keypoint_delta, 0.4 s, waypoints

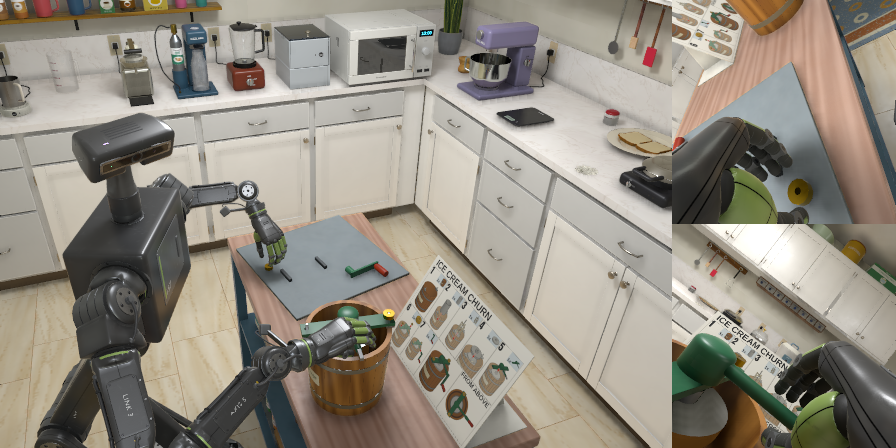R 57 907 932, 60 71 36, 61 -70 37, 34, tips 15 22 124, 21 71 125, 4 71 125, -12 72 122, -28 74 110. L -207 1091 1503, 0 100 -1, -66 1 75, 42, tips 15 -19 124, 21 -75 126, 4 -75 125, -13 -75 122, -28 -77 110. Base. Camera 1946, 1 54 84, 100 -1 0

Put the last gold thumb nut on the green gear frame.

R500500500497503498503497502t500500500i500501500m500500500r500501500l500500500 L501500498497500503503500496t500500500i500500500r500501500l500500500 B500500500
